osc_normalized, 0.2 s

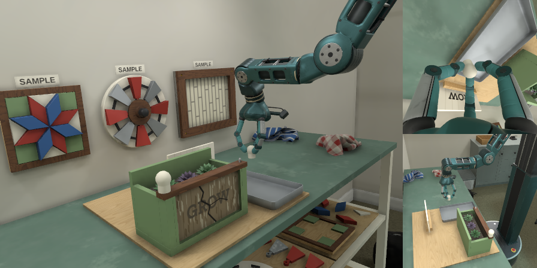R 516 -12 110, -3 28 -96, -10 95 28, 23, tips 0 -21 152, 17 10 152, -17 10 152. Base. Camera -13 751 361, 68 -70 -21, -72 -69 -7

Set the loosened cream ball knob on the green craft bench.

[-0.065, -0.250, -0.198, 0.001, -0.011, -0.553, 0.89, 0.000, 0.000, 0.000, 0.000, 0.000, 0.000, 0.000, 0.000, 0.000, 0.000, 0.000, 0.000]
